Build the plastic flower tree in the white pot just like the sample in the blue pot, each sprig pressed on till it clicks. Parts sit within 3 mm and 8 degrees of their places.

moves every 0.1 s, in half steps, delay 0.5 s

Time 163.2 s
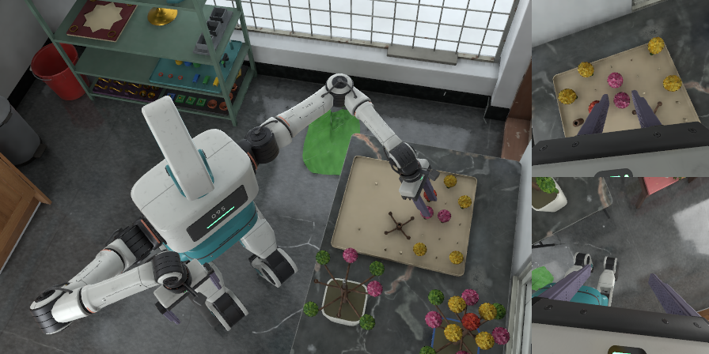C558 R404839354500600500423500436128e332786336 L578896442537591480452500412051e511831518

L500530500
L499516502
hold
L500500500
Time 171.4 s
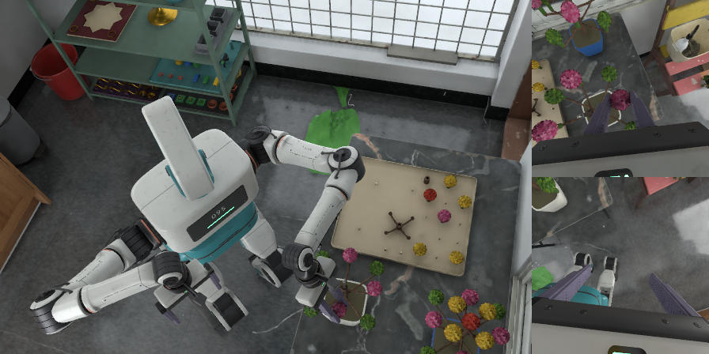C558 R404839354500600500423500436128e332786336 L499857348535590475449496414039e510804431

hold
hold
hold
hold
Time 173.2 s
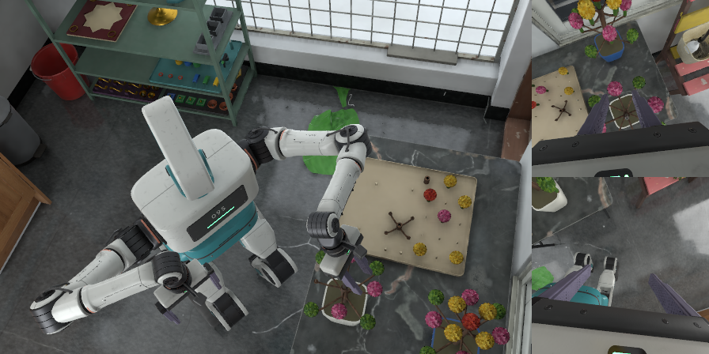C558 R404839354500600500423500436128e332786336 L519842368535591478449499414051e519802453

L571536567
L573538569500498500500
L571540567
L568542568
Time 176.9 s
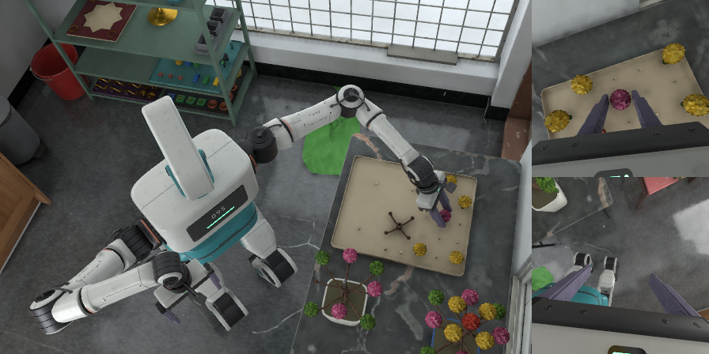C558 R404839354500600500423500436128e332786336 L591910438537591479452499412051e518832507

L500500500500500500490
hold
hold
hold
hold
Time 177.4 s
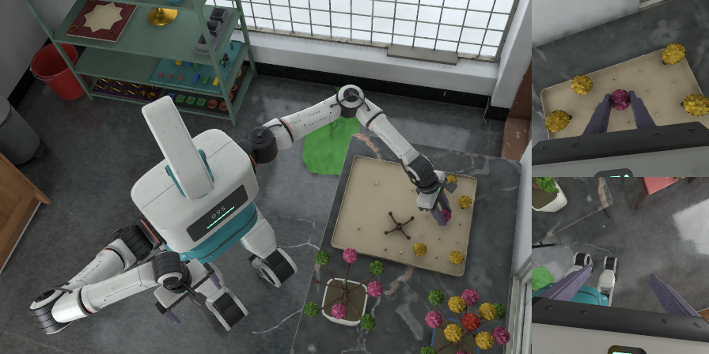C558 R404839354500600500423500436128e332786336 L591910438537591479452500412039e518832507

L498476499
L494448498
L479426487
L460418476
L447416470502500501500
L438420465
L435424459
Re500500500 L432426456500502500500e506480487
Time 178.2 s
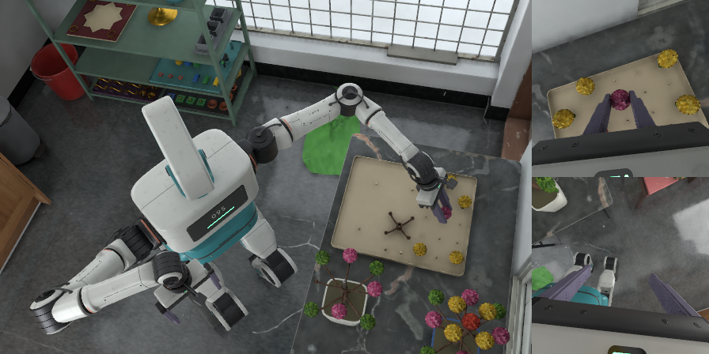C558 R404839354500600500423500436128e332786336 L589900437537590479452499412039e517830509

L427428455
L426430457
L425436456
L424438453500502503500
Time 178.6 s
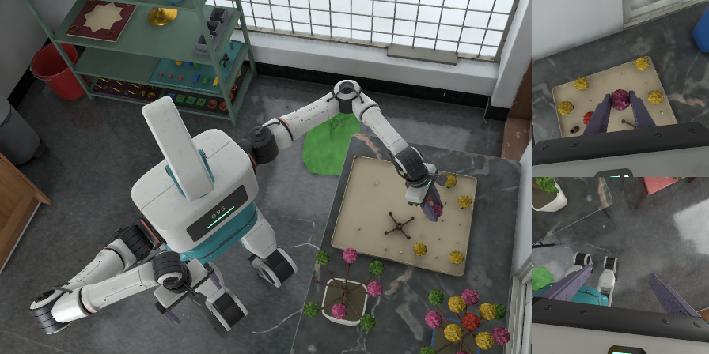C558 R404839354500600500423500436128e332786336 L576882429537590480452500412039e517828509

L423440451
L420440452
L419442450e510458445
L419446450e507454443
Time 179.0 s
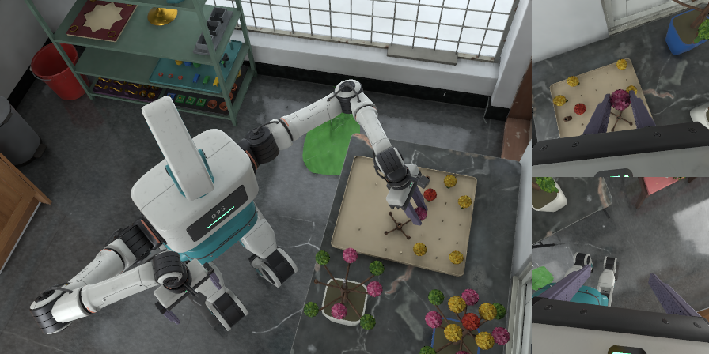C558 R404839354500600500423500436128e332786336 L560866419538590479452500413039e519824504

L417450452500502500500e504456437
L416452450e500454433
L416454448
L414458446
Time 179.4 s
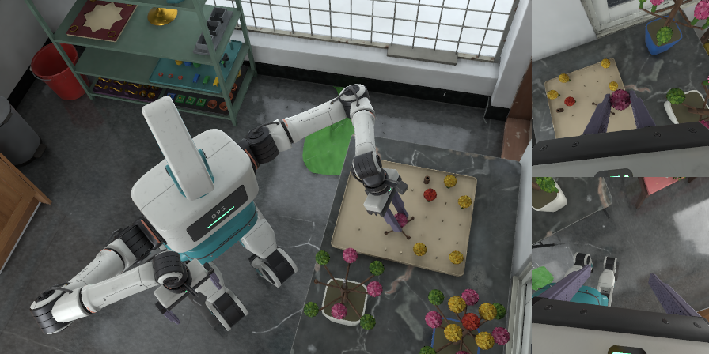C558 R404839354500600500423500436128e332786336 L543853408537591479451500413039e522816493

L413464448e480444429
L411470447e470436434
L410476445499502502500e467446429
L408488444e460448430
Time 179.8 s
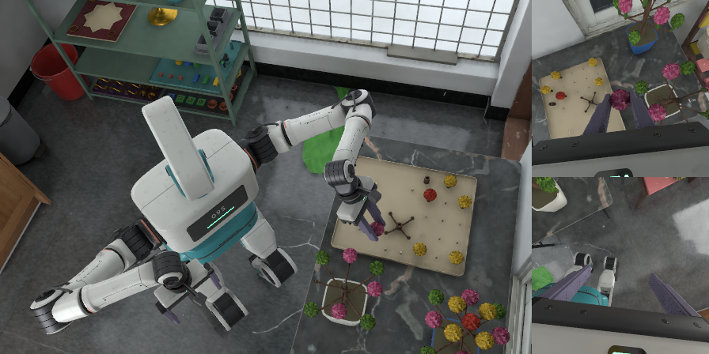C558 R404839354500600500423500436128e332786336 L524842397537590479450500413039e522806478

L410508445e456452435
L414528449e462472435
L435554462e478498443
L460572476
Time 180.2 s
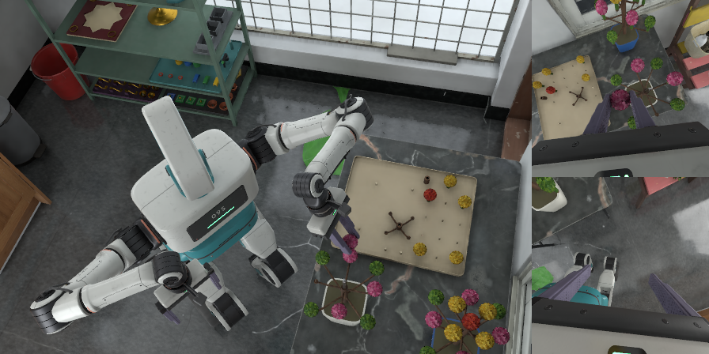C558 R404839354500600500423500436128e332786336 L505835385537591479450500413039e517793462

L482566487
L495546496
L499524502500502500500
hold
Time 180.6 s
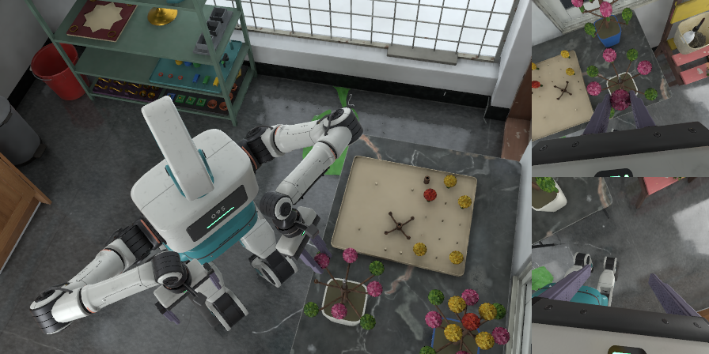C558 R404839353500600500423500436128e332786336 L487841374537590479450500413039e508787448

hold
hold
L502506501
L502512501497500500500
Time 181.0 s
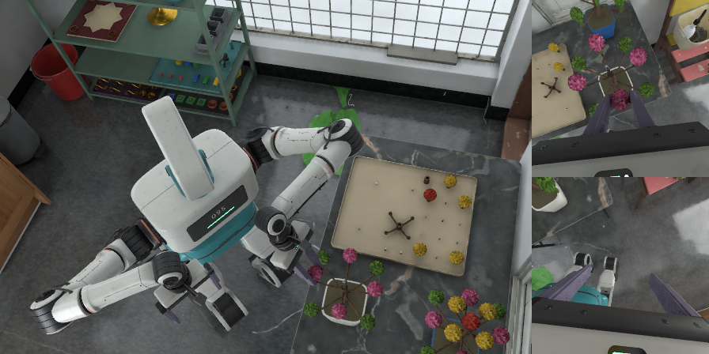C558 R404839354500600500423500436128e332786336 L485852373536590478449499414039e509790444

L500514500
L500514500
L500516500
L499518502500500497500
L497516500500500494500
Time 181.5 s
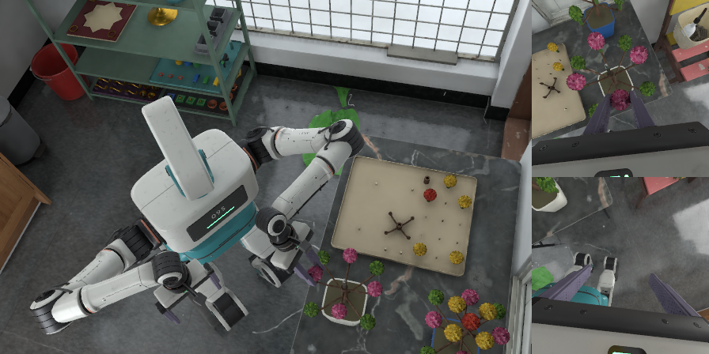C558 R404839354500600500423500436128e332786336 L485853373536590477449499414039e510791444

L498514499498500493500
L500512500
hold
hold
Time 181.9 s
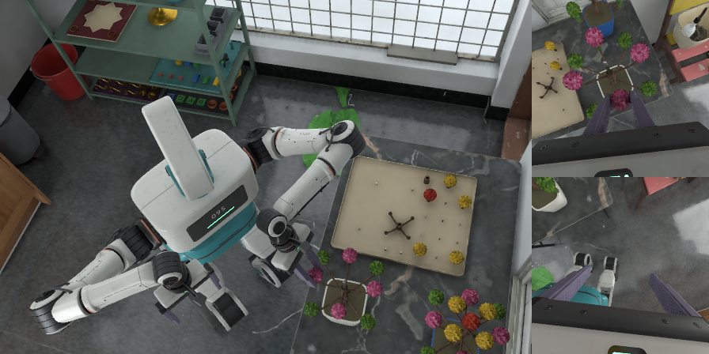C558 R404839354500600500423500436128e332786336 L484856373537590477449499414039e511792444

hold
L500506500498500496500
L500514500498500493500
L500518500498500493500
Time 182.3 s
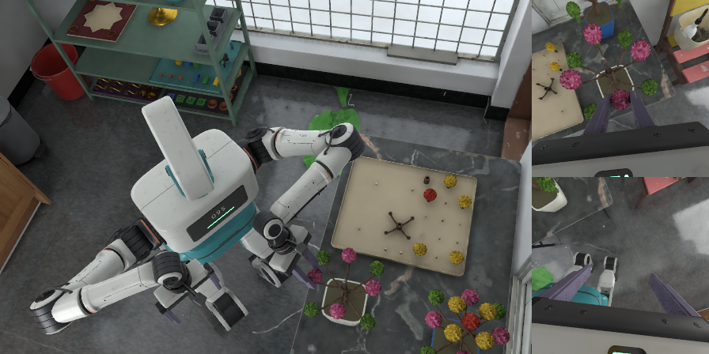C558 R404839354500600500423500436128e332786336 L484859373540589476449500414039e510793442

L503522500500500494500
L503524500500500497500
L503524500
L504524498
L504520498
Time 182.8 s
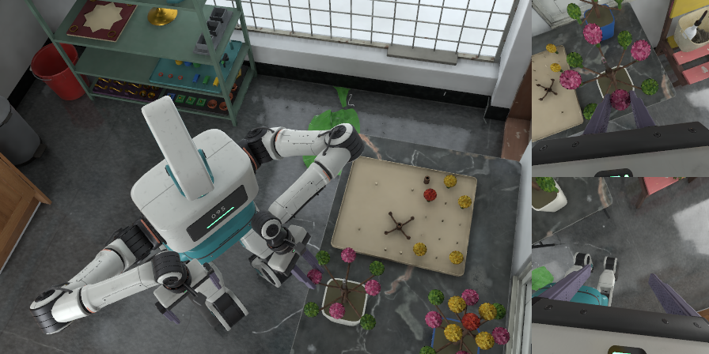C558 R404839354500600500423500436128e332786336 L484859373543587475449500414039e509792441

L504510498503500505500
L506498500505500510500
L507488498505500518500
L510482498507500525500e519508530
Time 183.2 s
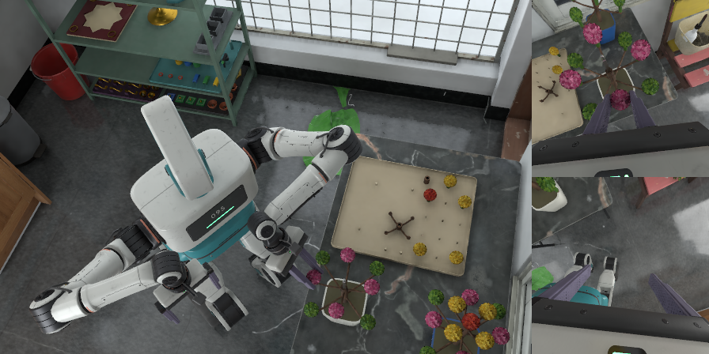C558 R404839354500600500423500436128e332786336 L484860373546585474449501414039e508792440

L507488498505500518500
hold
L501500498
hold
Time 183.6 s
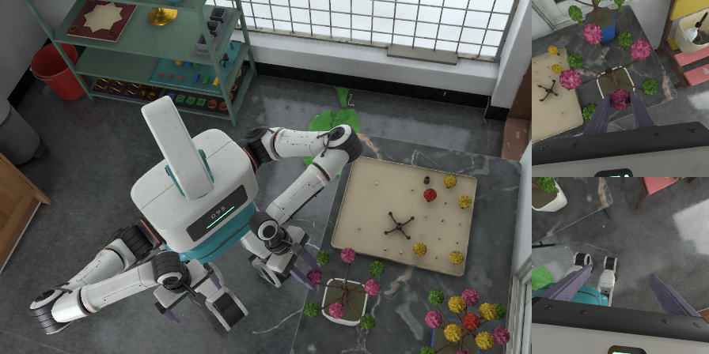C558 R404839354500600500423500436128e332786336 L484859373541588476449500414039e510793442

hold
L498504499497500495500
L498506499498500490512
L498506499499500492500
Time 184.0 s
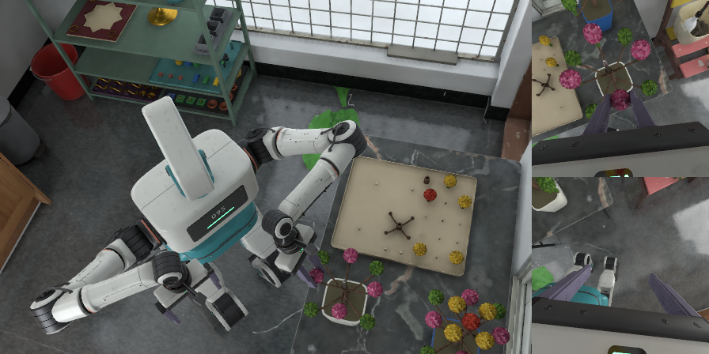C558 R404839354500600500423500436128e332786336 L485857373532592479449498414039e512794445

hold
hold
hold
hold
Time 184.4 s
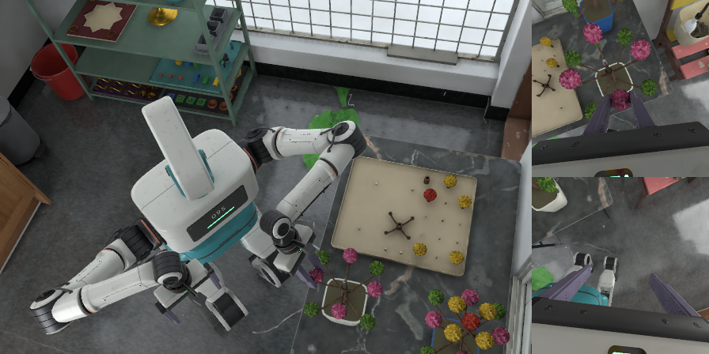C558 R404839354500600500423500436128e332786336 L485858373535591478449499414039e511793444

hold
L485484511
L469468523
L465458541
L474458554
L510478570500496500500
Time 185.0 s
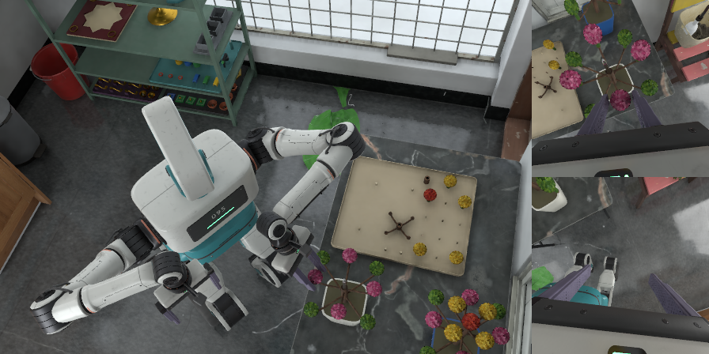C558 R404839354500600500423500436128e332786336 L485858373537590478449499414051e510793443

L548502579498494499485e537510583
L569516579500494497500e542526595
L575522576500494497500e538538597
L576526571500494497500e534548598
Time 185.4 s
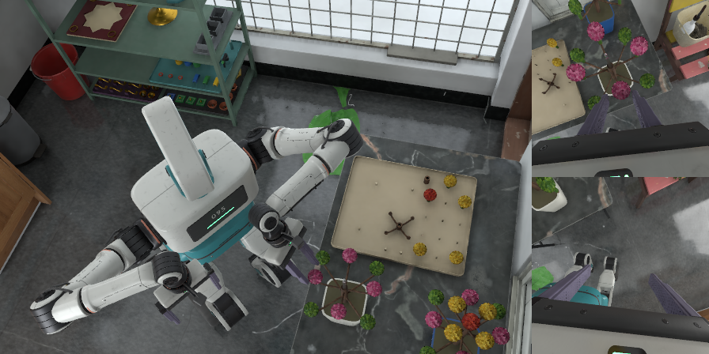C558 R404839353500600500423500436128e332786336 L479851379537590477449499414051e509788447

L577526573501492496500e525552599
L579528571501492496500e515558598
L578528568498492496500e506566603
L577528567498490496500e497568598
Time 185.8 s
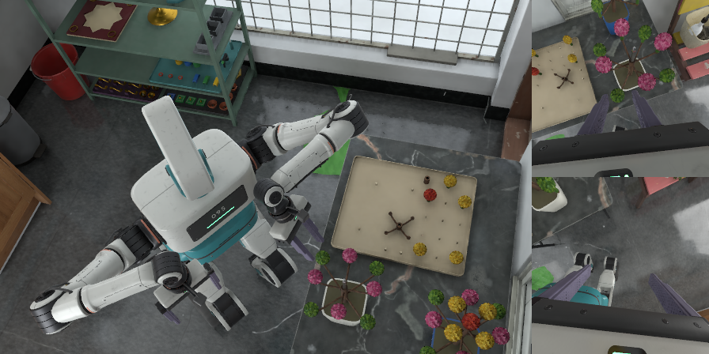C558 R404839354500600500423500436128e332786336 L489851396539589477452499412047e517793467

L577530567500490494500e487568594
L578530566500492494500
L581530565500492494500
L581530565500490494500
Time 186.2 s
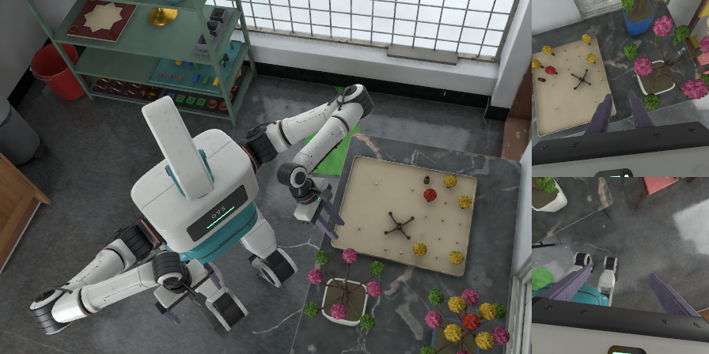C558 R404839354500600500423500436128e332786336 L506857412542588479457499410036e521807490

L581530565500490494500
L579532564500490494500
L579532564500492494500
L579532564500492494500e451544544
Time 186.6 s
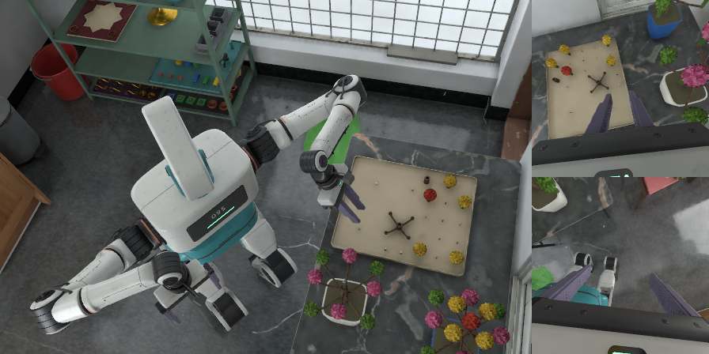C558 R404839354500600500423500436128e332786336 L523864427546587480462499407036e515823512

L579534564500492494500e453538539
L581534563500492494500e458528533
L581536563500492494500e464520527
L579536561498494496500e470516519
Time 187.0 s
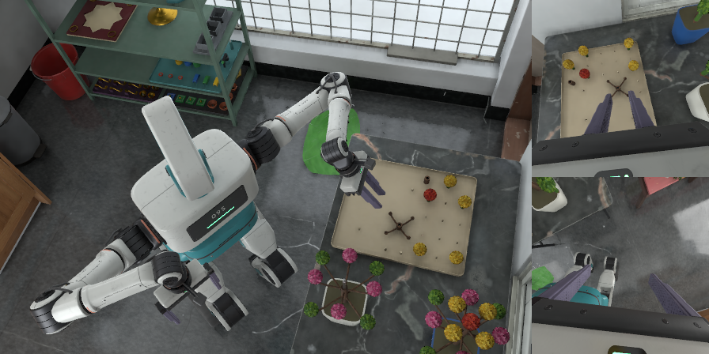C558 R404839354500600500423500436128e332786336 L540871441550585483469499405036e504836526

L579538561500494497500e478514513
L578540560500494497500e485510508
L576544556e490506505
L567548551500498497500
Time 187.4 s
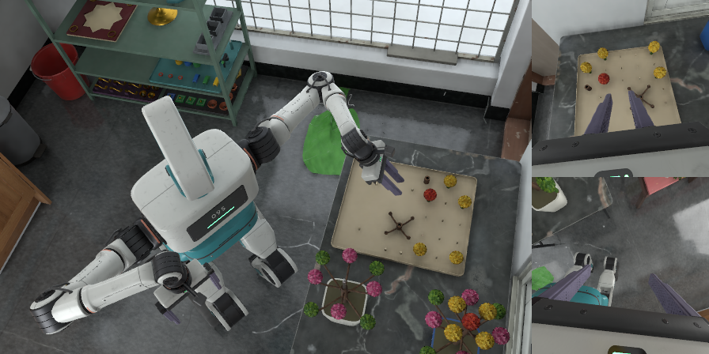C558 R404839354500600500423500436128e332786336 L558879456553583486474500403036e495842534

L557548541
L534544525
L515536508
L503522500
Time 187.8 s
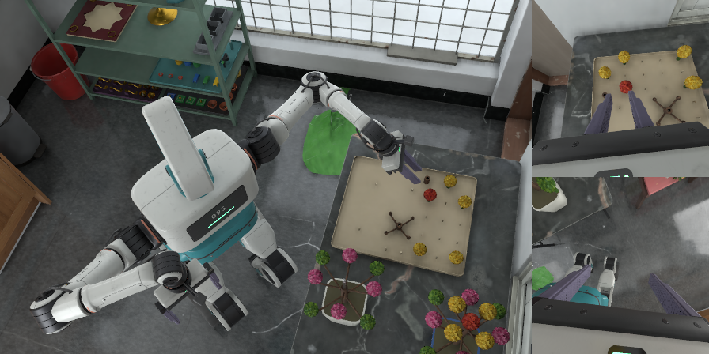C558 R404839354500600500423500436128e332786336 L574888469555583488478500402036e491845536

hold
hold
hold
L500516497e503506497
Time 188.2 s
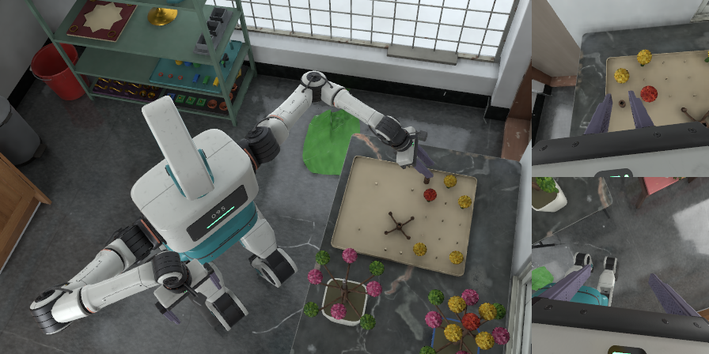C558 R404839354500600500423500436128e332786336 L584898477556582488478500402036e491844536

L501532496e503506497
L503542497e501504498
L500544500
L500538500
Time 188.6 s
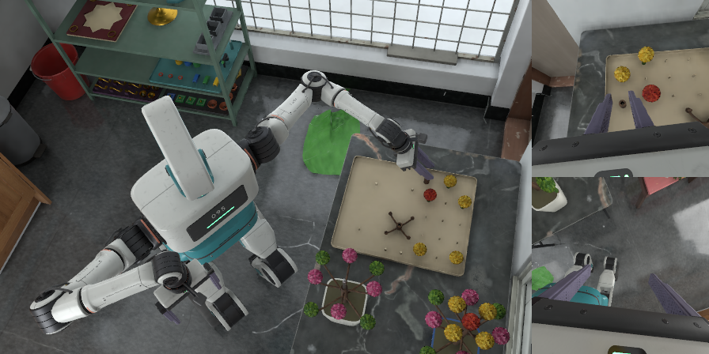C558 R404839354500600500423500436128e332786336 L584900477556582488478500402036e491844536

L500528500
L500516500
hold
hold
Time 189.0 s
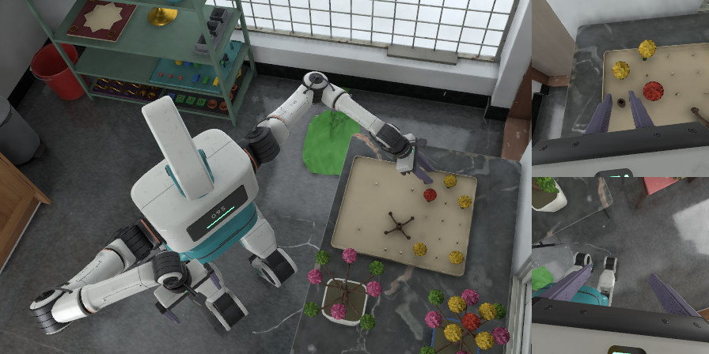C558 R404839354500600500423500436128e332786336 L584909477556582488479500402036e492845535

L500498500500500500464
hold
hold
hold
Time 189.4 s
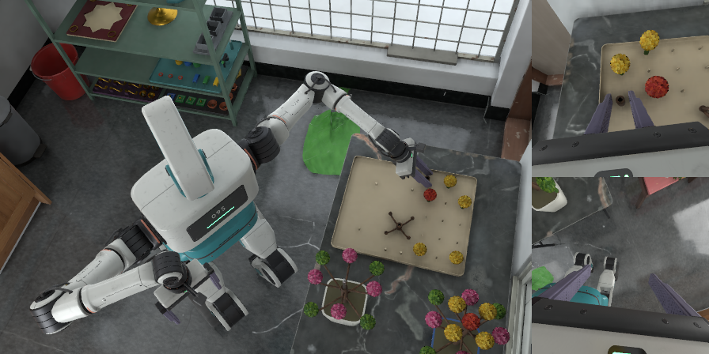C558 R404839354500600500423500436128e332786336 L584913477556582488479500402036e492844535

hold
hold
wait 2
L498476499
L495450493
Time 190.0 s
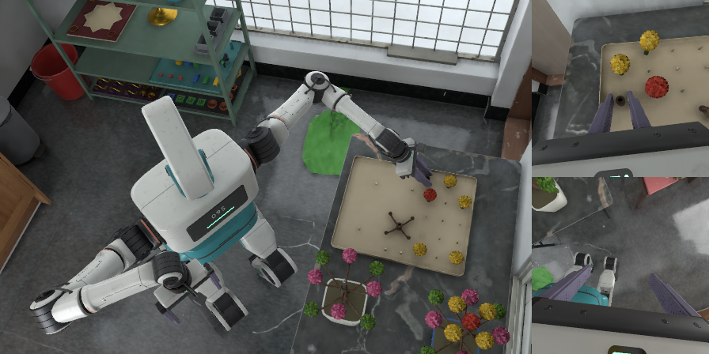C558 R404839354500600500423500436128e332786336 L584913477556582488479500402018e492844535

L483434477500504500500
L469428457500508500500
L458430442500510500500
L451434431500514500500e514498491
L447438427500516503500e519498487
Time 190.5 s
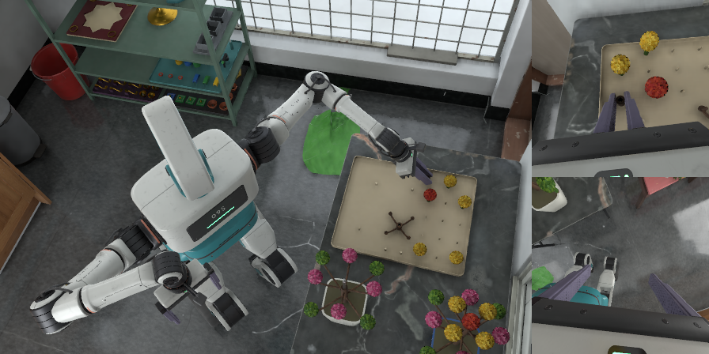C558 R404839354500600500423500436128e332786336 L584909476556582488479500402018e492844535

L445440426502518501500e524490484
L445444423500518500500e528488480
L445446423499518502500
L445448423499520502500
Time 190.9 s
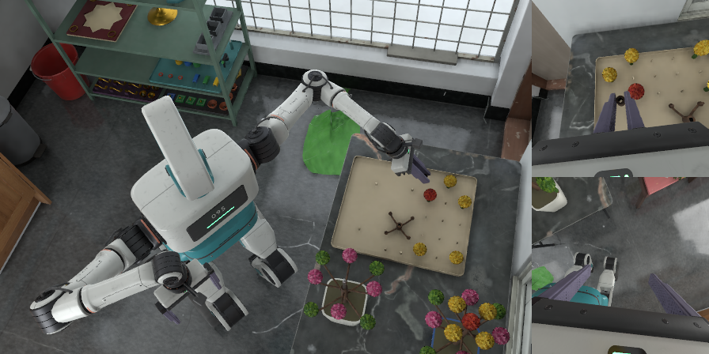C558 R404839354500600500423500436128e332786336 L577893466556582484472500404018e493842535

L444450422500522500500
L442450420500522500500
L442450420500522500500
L442450420500522500500
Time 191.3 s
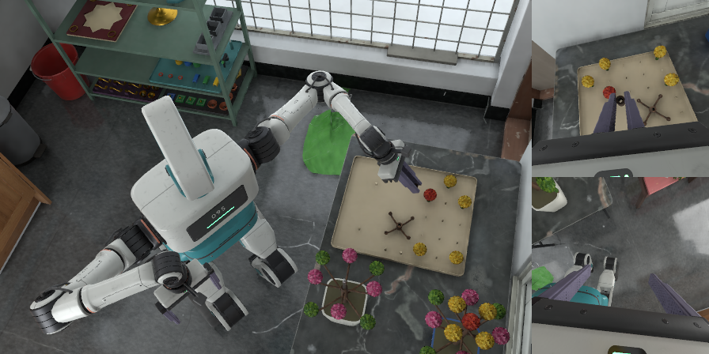C558 R404839354500600500423500436128e332785336 L565880450553582477460500408018e499840531

L442452420499522502500
L441452422499520502500
L439454421500520500500
L439454421500520500500e528444437
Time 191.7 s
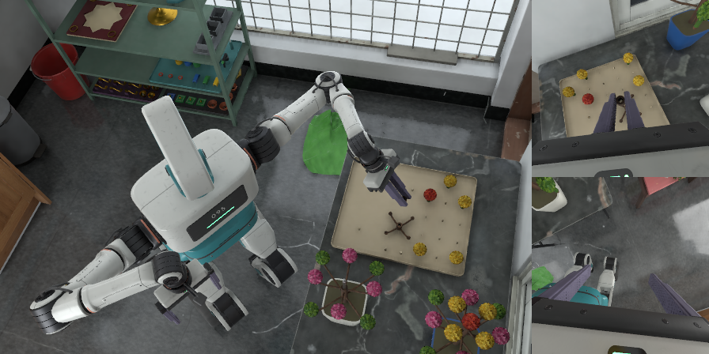C558 R404839354500600500423500436128e332785336 L552869432549582469446501416018e507833523

L441454419499520502500
L442454420499520502500
L441458419500518500500
L438460419498516499500
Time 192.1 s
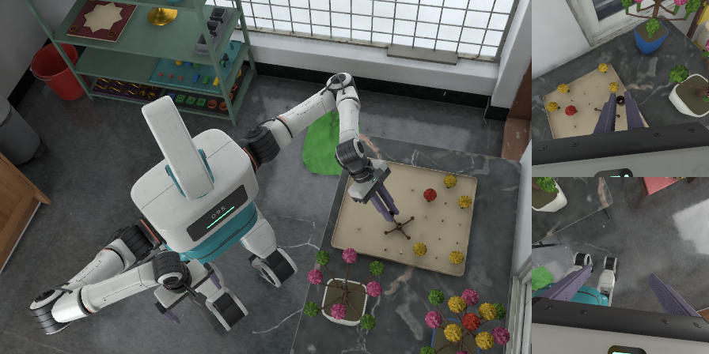C558 R404839354500600500423500436128e332785336 L539858415543582462433500425018e516823510

L438460419497516500500
L441462419499514502500e495450421
L441466419500510500500e489448416
L442476423e484456417
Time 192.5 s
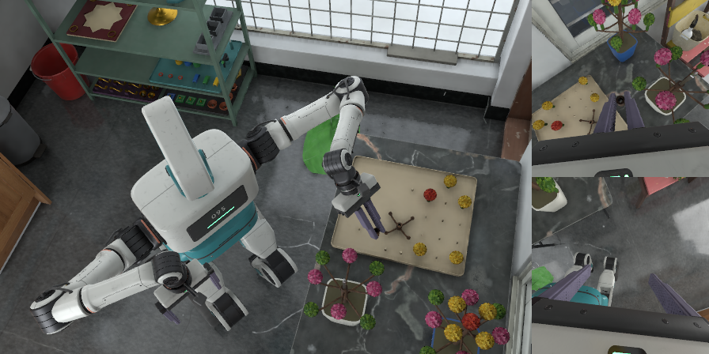C558 R404839354500600500423500436128e332786336 L526848397537582456423500436018e521810494

L449488431
L467510458
L488526484
L498522499
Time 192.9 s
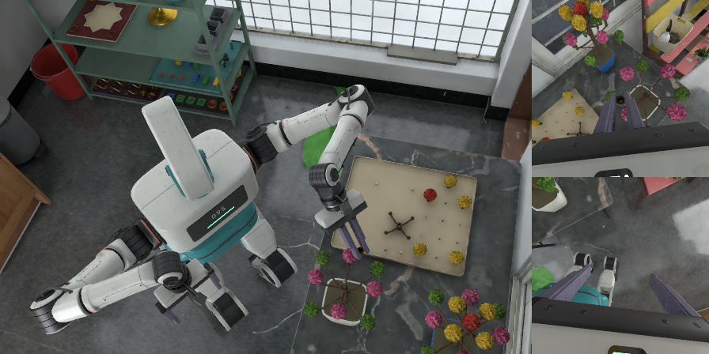C558 R404839354500600500423500436128e332786336 L513840379532582453417501445018e520799475

hold
hold
L500500500
hold
